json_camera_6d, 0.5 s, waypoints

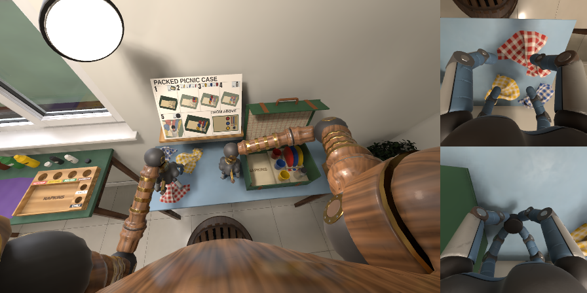R 57 173 973, 0 54 84, -78 -53 34, 34, tips 0 -26 177, 26 0 177, 0 28 177, -28 0 177. L -276 198 855, 0 54 84, -63 66 -42, 99, tips 0 59 179, 60 0 178, 0 -60 178, -60 0 179. Base. Camera 1006, 0 -54 -84
{"right": {"position": [0.057, 0.173, 0.973], "rotation": [-0.629, 0.657, -0.416, -0.777, -0.531, 0.337], "gripper": 0.034, "thumb": [0.000, -0.026, 0.177], "index": [0.026, 0.000, 0.177], "middle": [0.000, 0.028, 0.177], "ring": [-0.028, 0.000, 0.177]}, "left": {"position": [-0.276, 0.198, 0.855], "rotation": [0.780, 0.529, -0.334, -0.626, 0.656, -0.421], "gripper": 0.099, "thumb": [0.000, 0.059, 0.179], "index": [0.060, 0.000, 0.178], "middle": [0.000, -0.060, 0.178], "ring": [-0.060, 0.000, 0.179]}, "base": [0.000, 0.000, 0.000]}

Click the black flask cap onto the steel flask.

{"right": {"position": [0.091, 0.125, 0.854], "rotation": [-0.629, 0.656, -0.418, -0.778, -0.528, 0.341], "gripper": 0.020, "thumb": [0.000, 0.000, 0.162], "index": [-0.011, 0.001, 0.152], "middle": [-0.001, -0.011, 0.153], "ring": [0.010, 0.000, 0.153]}, "left": {"position": [-0.276, 0.197, 0.855], "rotation": [0.780, 0.529, -0.334, -0.626, 0.656, -0.421], "gripper": 0.100, "thumb": [0.000, 0.059, 0.179], "index": [0.060, 0.000, 0.178], "middle": [0.000, -0.060, 0.178], "ring": [-0.060, 0.000, 0.179]}, "base": [0.000, 0.000, 0.000]}
